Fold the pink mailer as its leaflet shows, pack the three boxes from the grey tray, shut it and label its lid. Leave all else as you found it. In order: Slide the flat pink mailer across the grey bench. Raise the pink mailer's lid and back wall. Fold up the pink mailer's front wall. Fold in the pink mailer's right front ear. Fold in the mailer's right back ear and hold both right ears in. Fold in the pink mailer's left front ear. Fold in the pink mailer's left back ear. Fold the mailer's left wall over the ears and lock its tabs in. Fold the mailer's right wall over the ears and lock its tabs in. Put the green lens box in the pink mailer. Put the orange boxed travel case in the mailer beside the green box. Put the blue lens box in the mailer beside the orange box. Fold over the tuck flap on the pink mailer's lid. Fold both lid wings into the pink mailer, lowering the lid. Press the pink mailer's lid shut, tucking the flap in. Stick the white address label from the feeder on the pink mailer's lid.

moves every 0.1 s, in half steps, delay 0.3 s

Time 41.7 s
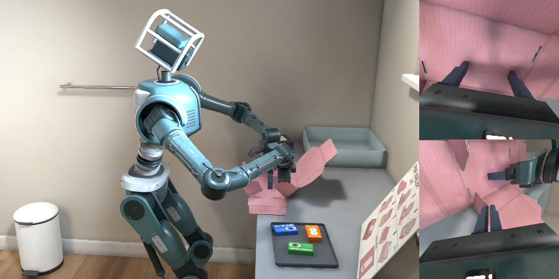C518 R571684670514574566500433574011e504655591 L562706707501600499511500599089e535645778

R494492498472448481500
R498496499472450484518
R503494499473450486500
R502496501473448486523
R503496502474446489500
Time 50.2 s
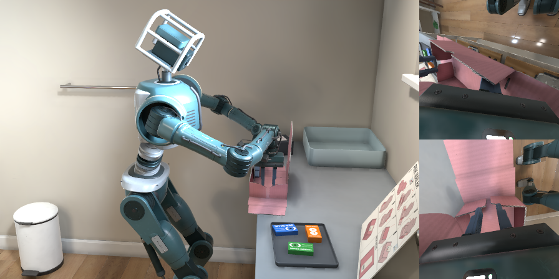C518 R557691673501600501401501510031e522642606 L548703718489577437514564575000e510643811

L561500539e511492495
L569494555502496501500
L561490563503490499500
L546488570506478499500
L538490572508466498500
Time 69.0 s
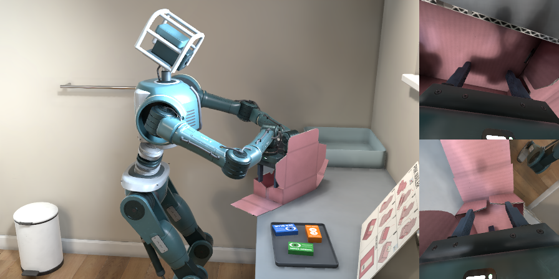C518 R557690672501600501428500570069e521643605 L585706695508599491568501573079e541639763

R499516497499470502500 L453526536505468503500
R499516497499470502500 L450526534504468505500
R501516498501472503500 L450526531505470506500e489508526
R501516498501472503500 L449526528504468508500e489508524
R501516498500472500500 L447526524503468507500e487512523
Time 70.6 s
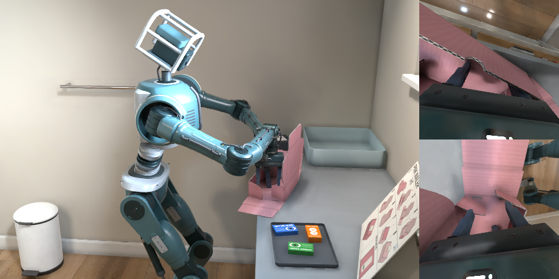C518 R557691672501600500401501513069e522640605 L561706708513599499506501600079e534642782

L494500501501500523500
L488498504503500521500
L482498505501500520500
L478500504501498513500
L474502502501496506500
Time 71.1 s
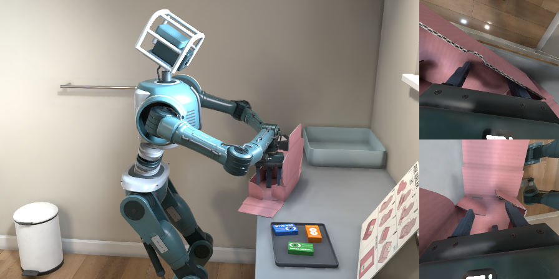C518 R557691672501600500401501513069e522640605 L560706708499600500505500600079e535642779

L471502500501492503500
L471502500500490500500
R498516496501502503500 L472502498500488500500
L472502498500488500500
L475502497502488501500e498500506
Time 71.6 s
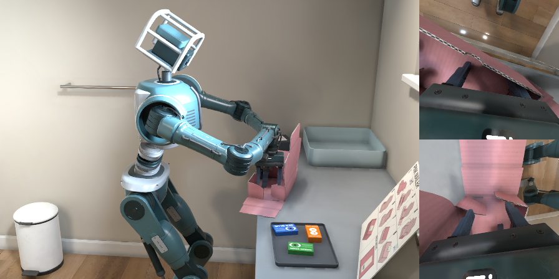C518 R558690672501600500401501512069e522640605 L554706709490599500503500600079e535643780

L477502499502490501500e499498504
L479502498502490501500
L479504498502492501500
hold
L493504503501498503500
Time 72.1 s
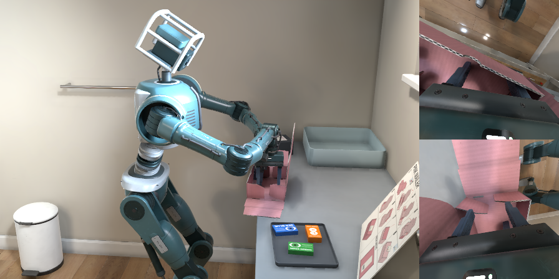C518 R557690672501600501401501512069e522640605 L548706708490600499494500600079e534644781

hold
hold
L492504504
L489504505
L499500504502504497500
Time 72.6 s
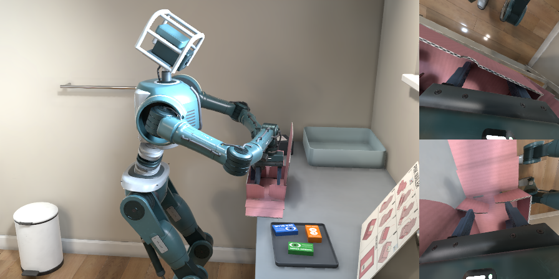C518 R557690672502600501401501512069e522640605 L545706707490600498490501600079e534644782

L515496503501510491500
L536492500501516484500
L554492496502522479500
L566496492500524478500
L567500490499522480500
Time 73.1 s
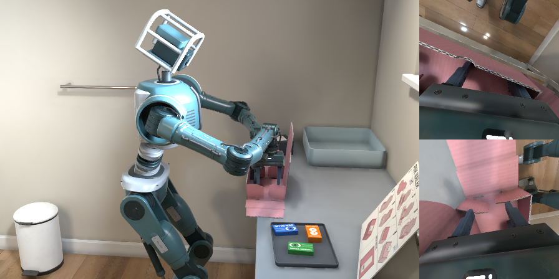C518 R557690672502600501401502512069e522640605 L545705708493600499494501600079e534644782

L549506492500514486500
L525512495
L511522498
L504528501500500500500
R500508493 L503522499
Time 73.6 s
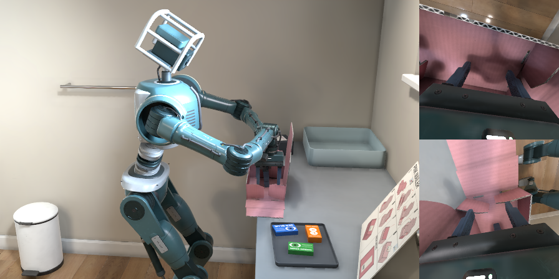C518 R557690672502600501401501512069e522640605 L560705706510599499512500599079e536642779

R500496493498502503509
R502482494e505482496 L502522501
R506468495501500503520
R511466491
R513472487501500503516
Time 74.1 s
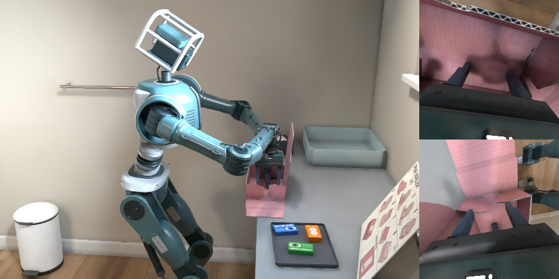C518 R557690671501600500401501513072e522640605 L560706706510599498512500599079e535643779

R517480485501500506500
R521486488500500510508
R523492487501500516500
R524496490503500517500
R517500492502500511500
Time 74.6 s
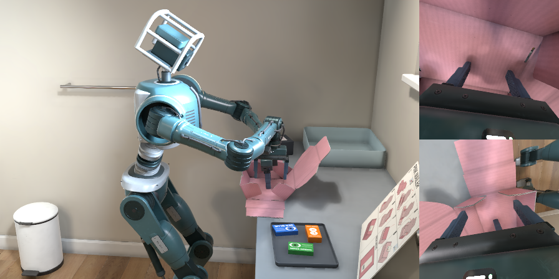C518 R559682669499600501401498512103e523635604 L560706706510599498512500599079e535643779

hold
hold
hold
R503524499501500503500
R501542498500500507500
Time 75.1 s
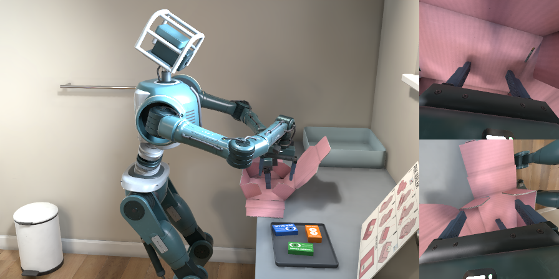C518 R563681667488599502401488512109e524634606 L560706706510599498512500599079e535643779

R497540498
R490520500
R477508501
R465506505501500498500
R462510506
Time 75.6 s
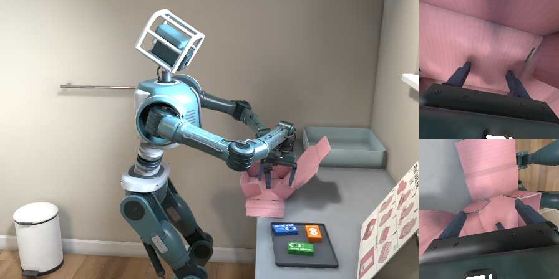C518 R562687666486599502402485512109e524637607 L560706706510599498512500599079e535643779

R465512505
R472512502499500502500
R479512503
R486514503499498497500
R492514502500498493500
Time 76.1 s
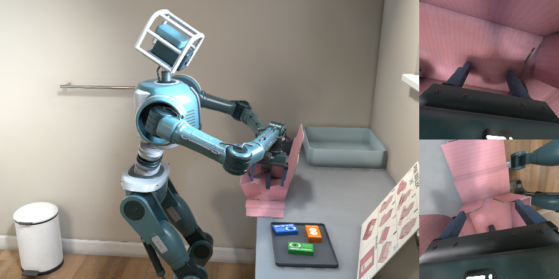C518 R554688668488599502402488512109e521639603 L560706706510599498512500599079e535643779

R497514501500500493500
R503512499499500494491
R508512498499502497500
R511512498499502497490
R511514498499502497500
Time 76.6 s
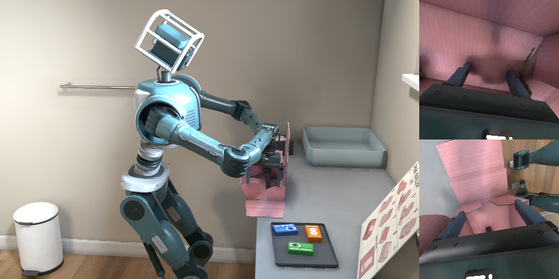C518 R552689668494600502401494512108e520640601 L560706706510599498512500599079e535643779

R510514500498500496496
R510516500499500497500
R510516500499500497497
R508520498499500497500
R508522498499500497500
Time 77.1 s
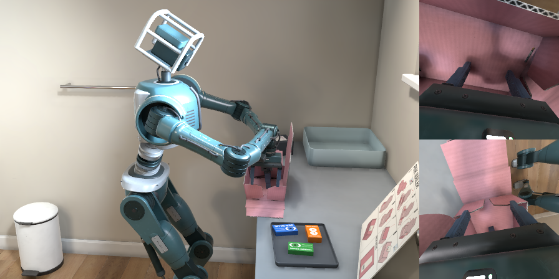C518 R554690668498600500401497513089e520640601 L560706706511599498512500599079e535643779

hold
hold
hold
R499522497
R497522498
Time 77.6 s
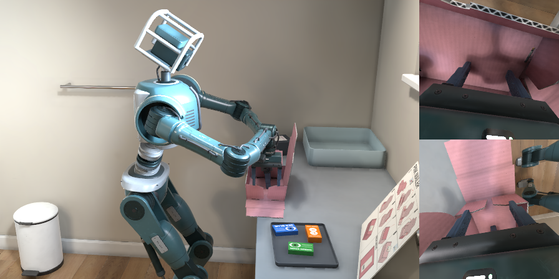C518 R555690668502600500401502513085e520640601 L560706706511599498512500599079e535643779

hold
R494524498 L502516501502500501485
L502486504e504484505
L500448510500500500466
L492410519494500505500
L479402531488500514472
L470420547479500517500
